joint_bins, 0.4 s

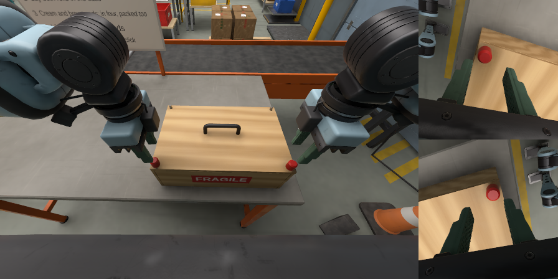R joints 123 52 -78 129 102 -100 -8, 383 -209 195, 0 0 -100, -100 7 0, 40. L joints 128 40 -85 126 102 -94 -1, 388 139 189, 1 -1 -100, 100 5 1, 41. Torso joints 385. Base. Head 0 53. Camera 196 0 480, 60 0 -80, 0 -100 0

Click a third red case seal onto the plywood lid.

136 113 124 112 121 132 180 94 132 131 122 113 117 133 157 94 128 128 128 128 128 128
